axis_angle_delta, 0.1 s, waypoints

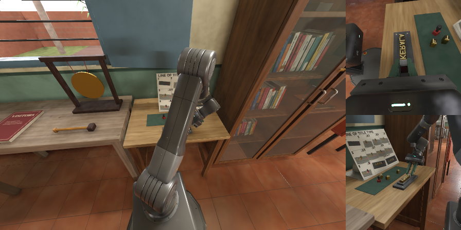R 407 -222 44, 10 72 -69, 99 -14 0, 20. Camera -88 -22 619, 72 -18 -67, -25 -97 0

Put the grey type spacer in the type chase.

position: 0.0 0.0 -0.3; rotation: -0.66 0.52 -0.54 0.4; gripper: 2.7
